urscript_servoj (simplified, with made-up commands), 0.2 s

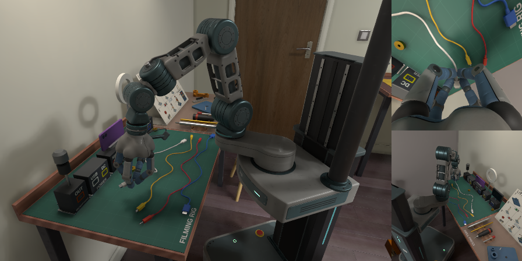R joints 44 -57 9 117 0 45 -48, 543 -30 891, 16 4 -99, 48 87 11, 13, tips 0 -11 155, 12 0 155, 0 21 159, -21 0 158. Torso joints 522. Base. Camera 551 588 1361, -29 -84 -46, -95 32 0
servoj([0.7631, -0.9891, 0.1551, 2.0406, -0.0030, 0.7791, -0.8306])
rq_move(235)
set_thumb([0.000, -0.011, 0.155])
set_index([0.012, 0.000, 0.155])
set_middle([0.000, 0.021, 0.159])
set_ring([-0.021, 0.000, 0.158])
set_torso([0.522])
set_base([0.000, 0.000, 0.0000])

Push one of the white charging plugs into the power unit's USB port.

servoj([0.7429, -0.9516, 0.1654, 2.0125, 0.0236, 0.7926, -0.7023])
rq_move(255)
set_thumb([0.000, 0.000, 0.149])
set_index([-0.008, 0.000, 0.143])
set_middle([0.000, -0.009, 0.142])
set_ring([0.008, 0.000, 0.142])
